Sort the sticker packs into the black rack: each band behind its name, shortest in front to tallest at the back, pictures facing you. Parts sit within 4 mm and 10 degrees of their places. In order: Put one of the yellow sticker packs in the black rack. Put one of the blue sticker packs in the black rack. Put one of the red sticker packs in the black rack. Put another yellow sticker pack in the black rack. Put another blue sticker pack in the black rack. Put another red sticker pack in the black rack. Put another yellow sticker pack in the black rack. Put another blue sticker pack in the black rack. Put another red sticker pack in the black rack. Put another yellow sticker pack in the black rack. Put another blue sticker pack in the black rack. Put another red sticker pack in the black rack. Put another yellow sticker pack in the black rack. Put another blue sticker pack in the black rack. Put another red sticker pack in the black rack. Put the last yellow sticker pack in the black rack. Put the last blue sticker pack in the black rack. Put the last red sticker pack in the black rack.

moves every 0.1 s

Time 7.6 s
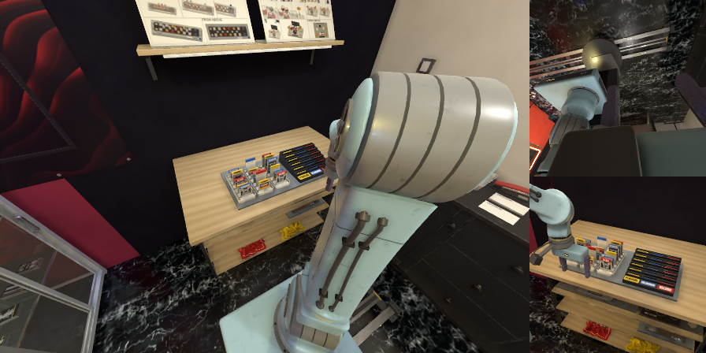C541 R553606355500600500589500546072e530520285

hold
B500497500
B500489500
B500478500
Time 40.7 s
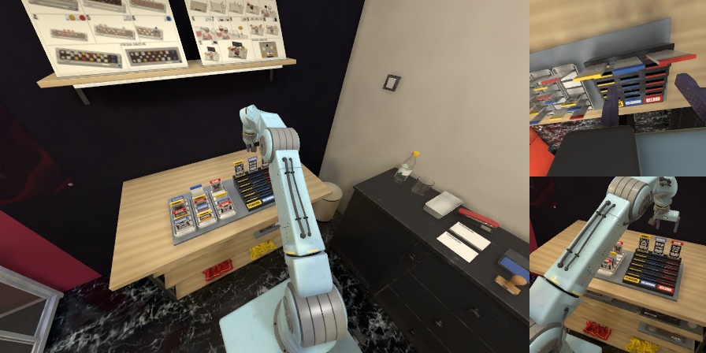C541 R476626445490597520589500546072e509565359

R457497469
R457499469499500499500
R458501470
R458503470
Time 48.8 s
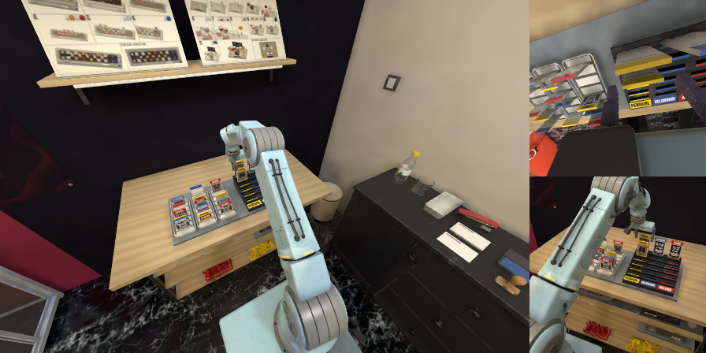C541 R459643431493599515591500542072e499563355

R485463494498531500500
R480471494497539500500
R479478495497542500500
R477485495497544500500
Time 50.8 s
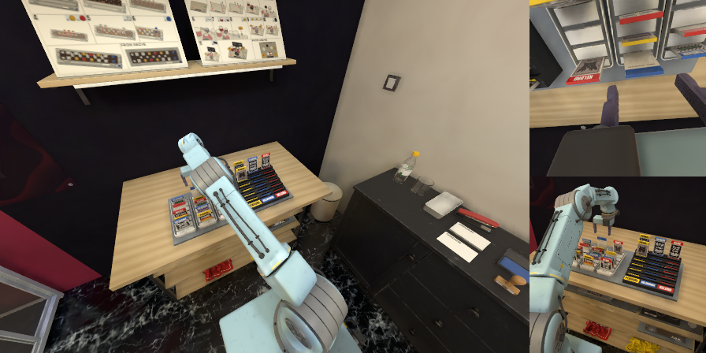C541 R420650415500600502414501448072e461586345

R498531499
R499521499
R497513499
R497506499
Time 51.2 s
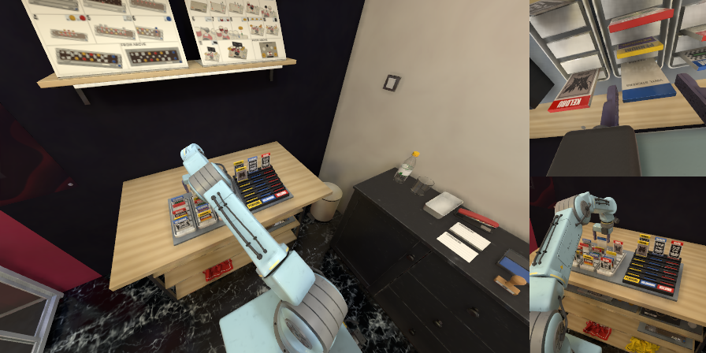C541 R419662414499600503411501454072e460590346

hold
hold
hold
hold
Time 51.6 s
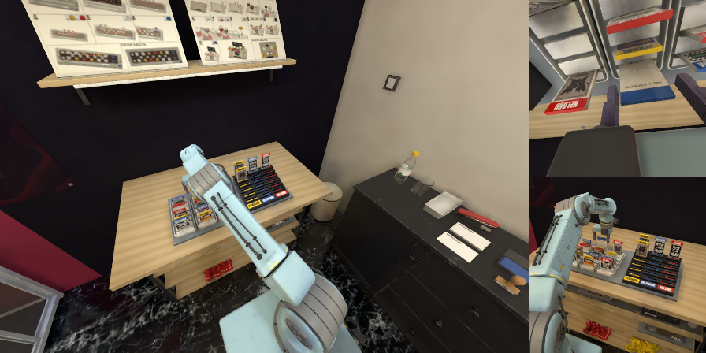C541 R418663414499600503411501454072e460590346

R499500499500500500484
R498500499
R498500499
R499499500
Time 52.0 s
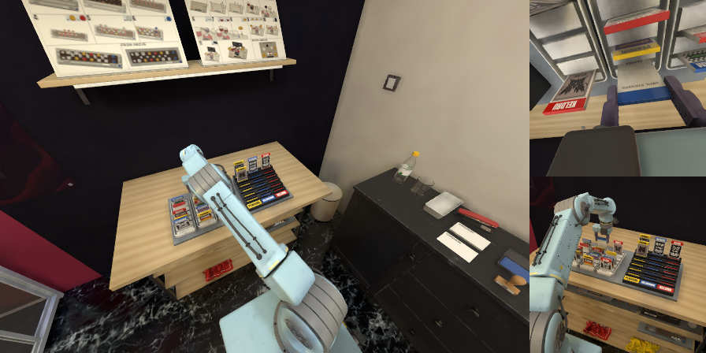C541 R418663414499600503411501454058e459590345

R499493500500500500497
R500485500
R502472499500498500500
R505459499500494500500
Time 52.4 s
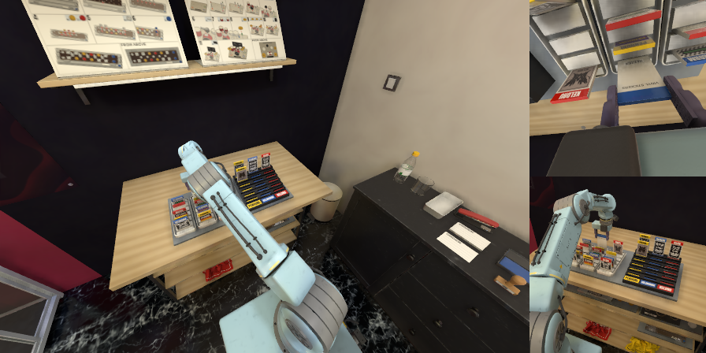C541 R418656414499600503412501453058e460587344

R513450500500484500500
R520448502500473500500
R525454504500464500500
R528462505500458500500
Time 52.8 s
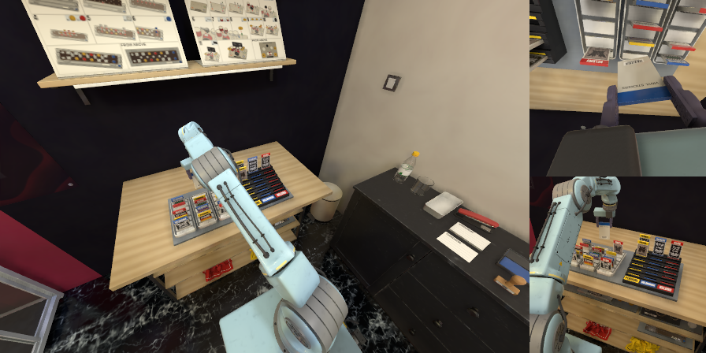C541 R424637414498600503430501429058e467573343

R531467506499455499500
R533471507500454499500
R534477508500455500500
R536480507499455500500
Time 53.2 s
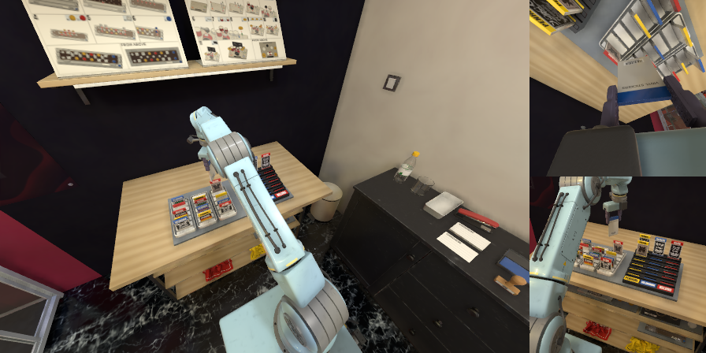C541 R439622417497600501499501400058e479564345

R537485508499455500500
R538489509500455500500
R538493510500455500500
R539496510500454500500
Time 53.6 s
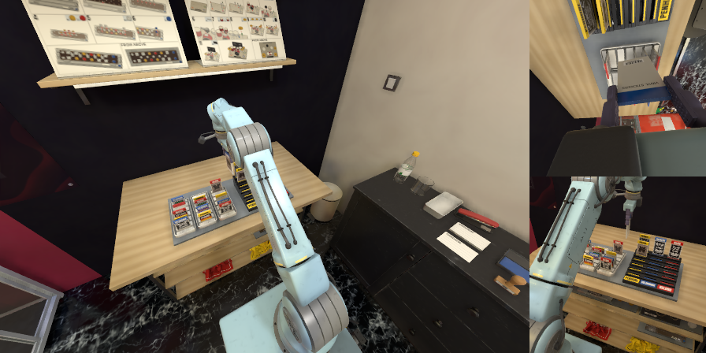C541 R456617421497600499563501422058e491559348

R539502512500455500500
R539506513500455500500
R537512516500455500500
R535518518500455500500
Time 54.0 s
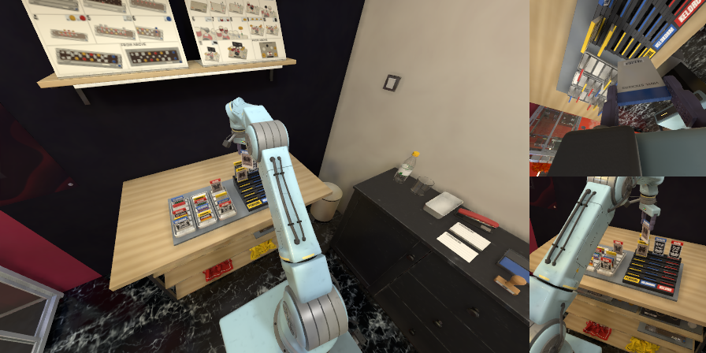C541 R471618426498600497596501471058e503559353

R528525520500458500500
R519530521500463500500
R507535521500471499500
R498537519501479500500
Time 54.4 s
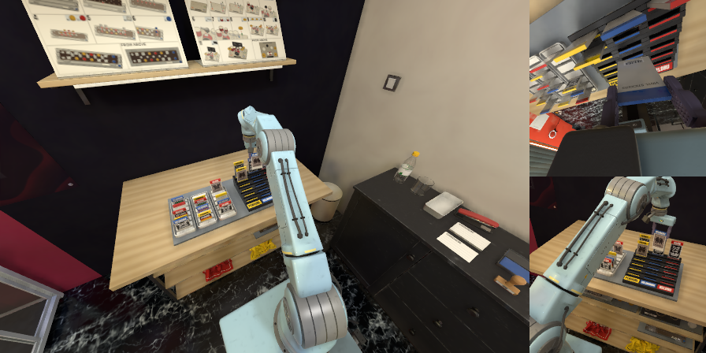C541 R481632436501600496594501535058e507570362

R493534513501488500500
R494528508500495500500
R495519503500498500500
R497513501
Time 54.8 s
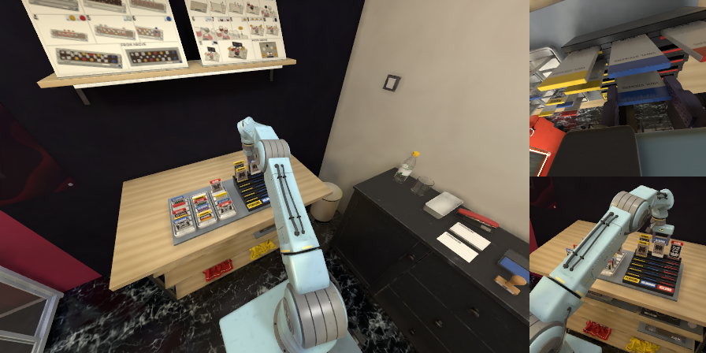C541 R479645440501600496589501546058e506579366

R499505500
hold
hold
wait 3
R500501500
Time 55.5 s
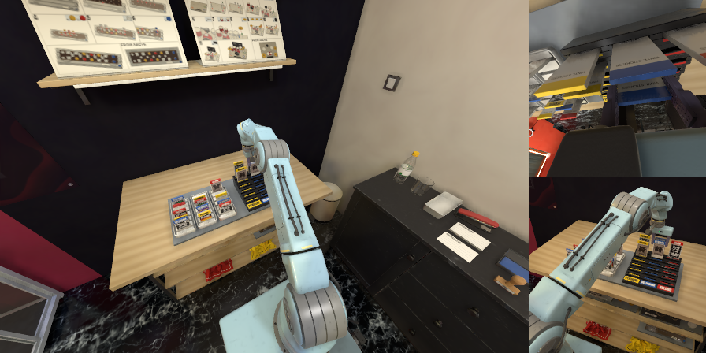C541 R479646440501600497589501546058e506580367

R499503500
R499508500
R500512500e504505503
R500512500
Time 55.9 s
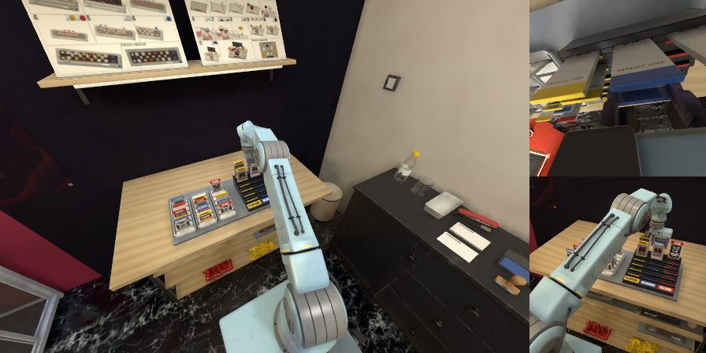C541 R479649440501600497589501546058e506581367

R501509500
hold
hold
R500500500
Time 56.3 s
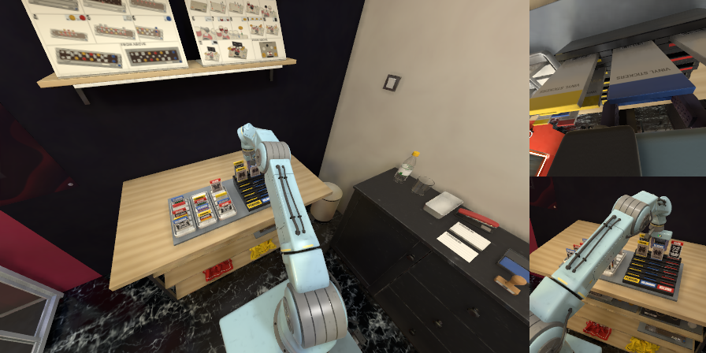C541 R479651440501600497589501546058e507582368

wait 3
R499500500500500500515
hold
R498499499
R498497499
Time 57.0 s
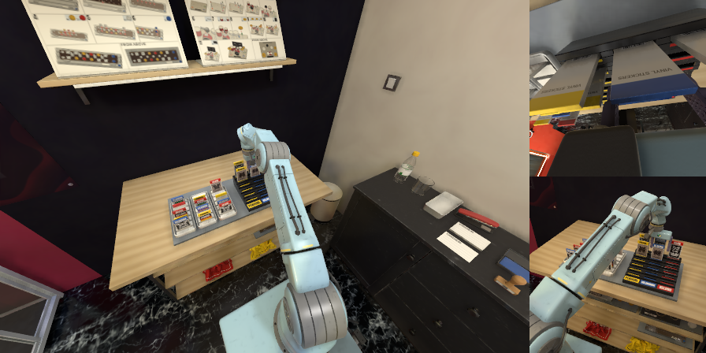C541 R478651440501600497589501546072e506582368

R498493499
R499488499
R499480498
R498473496
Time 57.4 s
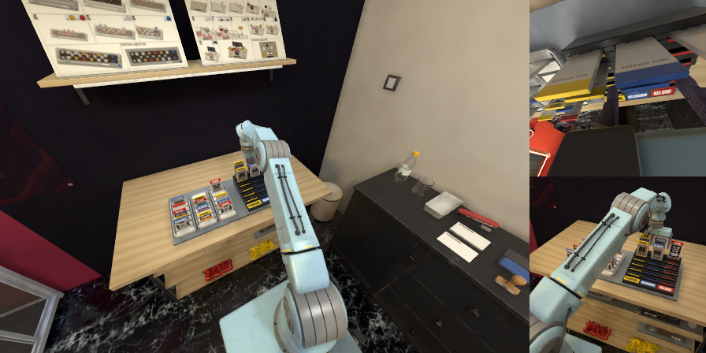C541 R477646440501600497589501546072e506579366

R492472490501500500500
R485475484502500500500
R473479480503500501500
R463484479503500502500
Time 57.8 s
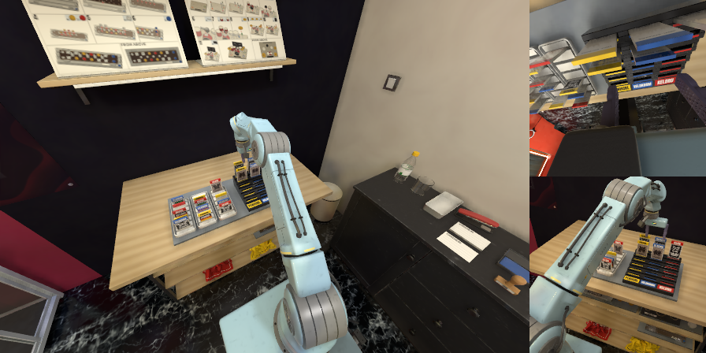C541 R471635433500600500589500545072e504569360

R456490480504500502500
R453494482505500502500
R452500484504500502500
R452506486504500502500
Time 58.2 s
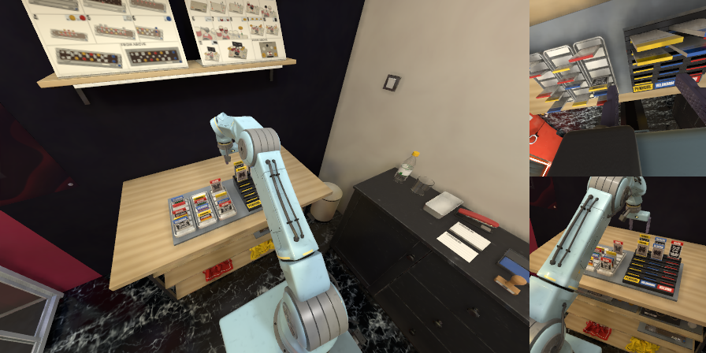C541 R451632425497600506589500546072e495565354

R452514488505500502500
R456520489505500502500
R461528490504500502500
R468534492504500502500
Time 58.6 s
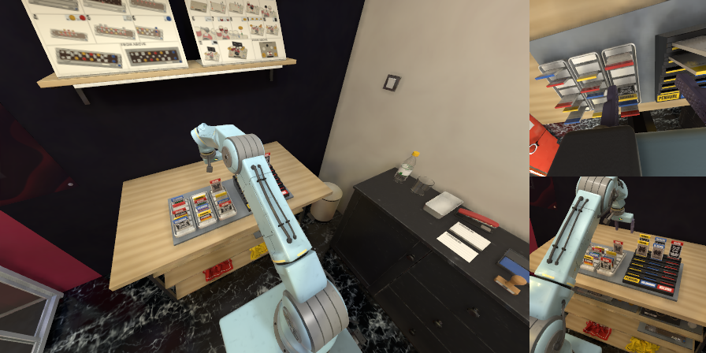C541 R431640420494599513589499546072e484569352

R479538494
R488538496
R495535498
R499528500
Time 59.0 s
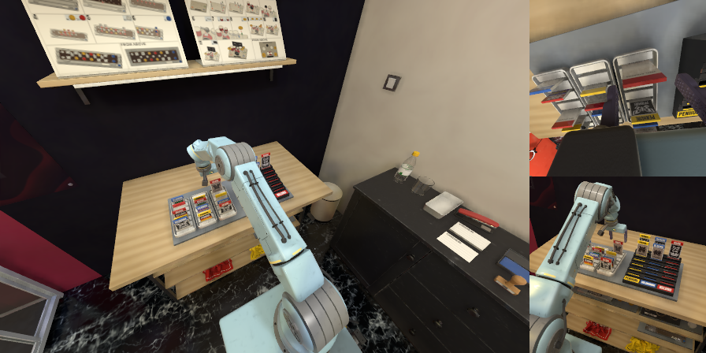C541 R425655418493599515589499546072e479576353

R502518501e503508506
R503511502
R503505501
hold
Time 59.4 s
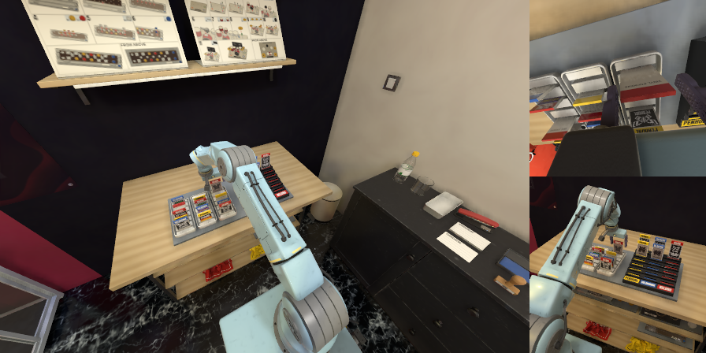C541 R425663418493599515589500546072e479579356

hold
hold
hold
hold
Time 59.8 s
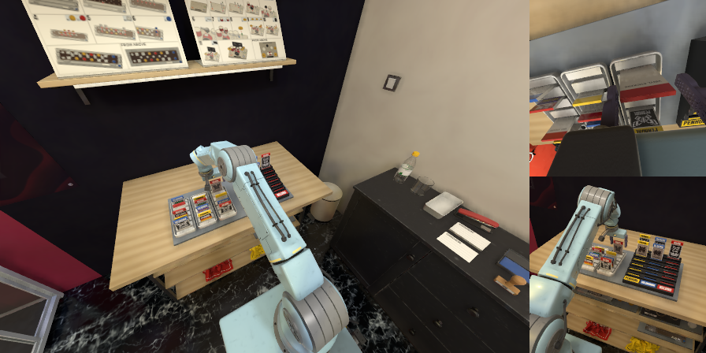C541 R426663418493599515589500546072e480579356

R501500501501500500484
R502500501
R502500501
R501499501
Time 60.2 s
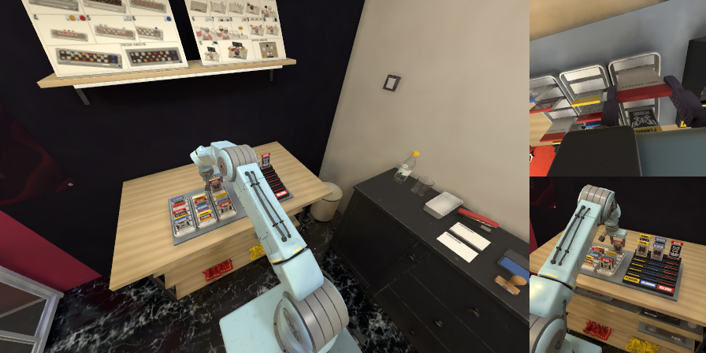C541 R426663419493599516589499546058e480579356

R500493500500500500497
R500485500
R501472500
R503461500
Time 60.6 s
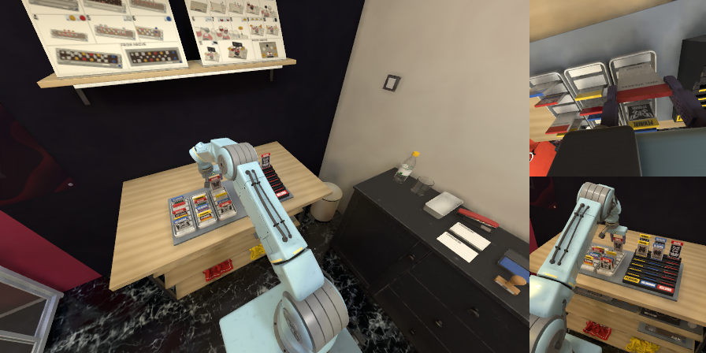C541 R426656419493598516589499546057e481575354

R508454500
R514450501
R521451504
R527454507
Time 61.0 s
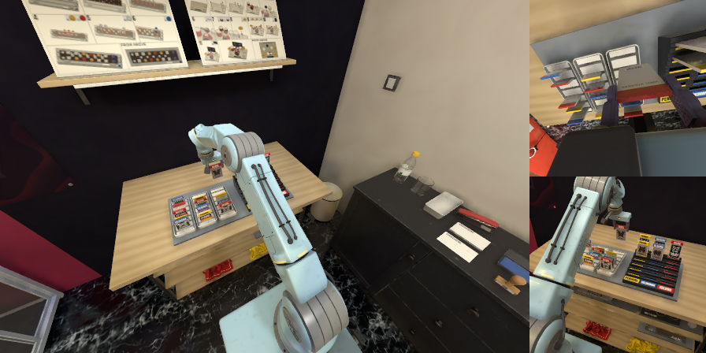C541 R432635420493598516589499545057e486565350

R533462511
R538467514499499501500
R543472517
R544477519500500500500
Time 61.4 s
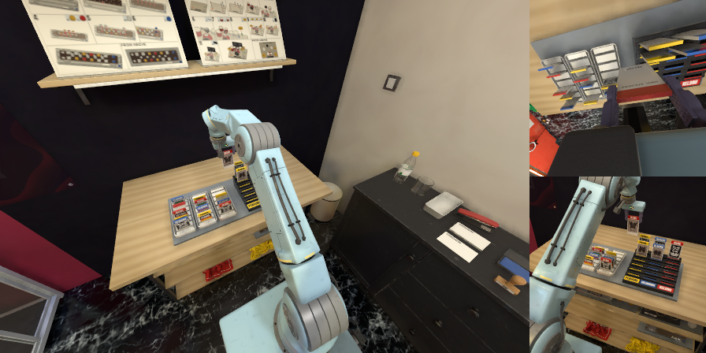C541 R446621425492599515589500546057e497558350

R545482520
R547486522
R548490523
R547493524
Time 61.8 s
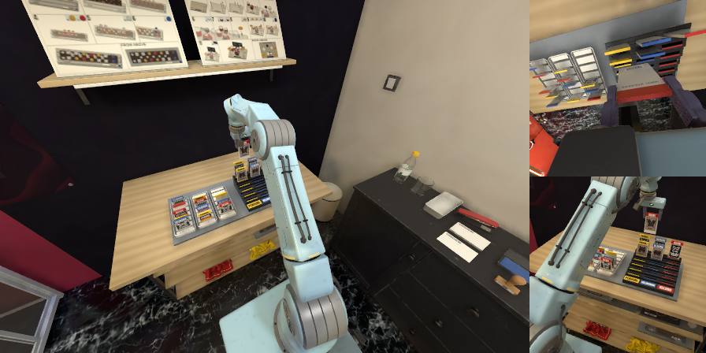C541 R469613435492599515589500546057e506558353

R547498524
R546503524
R540511521500500501500
R532518517
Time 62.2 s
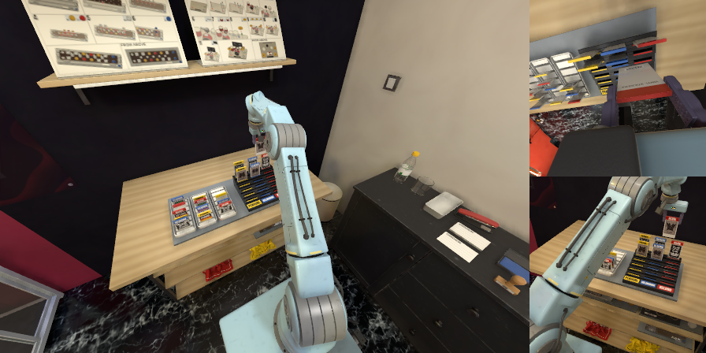C541 R487614444492599515589500546057e515563359

R523528513
R517537509
R510544505e511512508
R505546503
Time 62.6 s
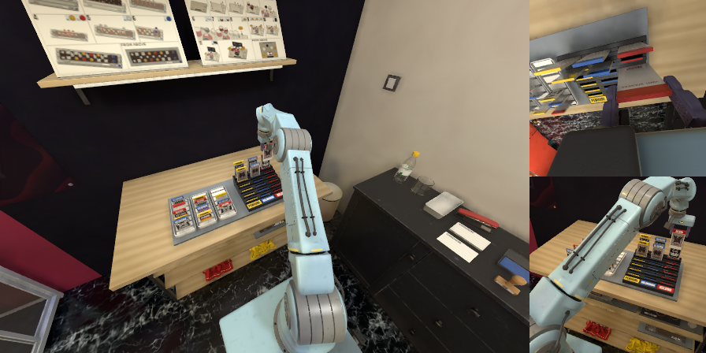C541 R497630450491598515589501546057e521569363

R502541501
R500532500
R500520500
R500511500
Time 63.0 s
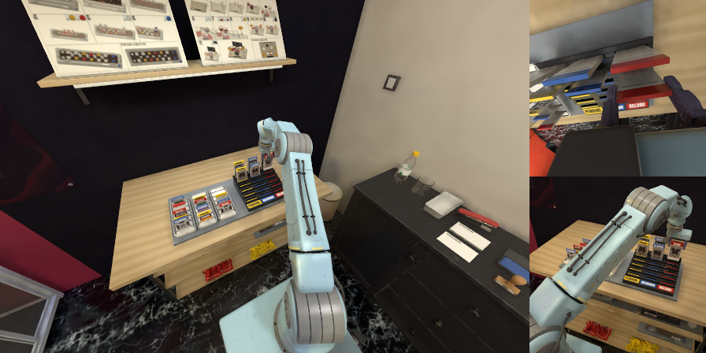C541 R497644450491598515589501546057e522573366

R500505500
hold
R500500500
hold
hold
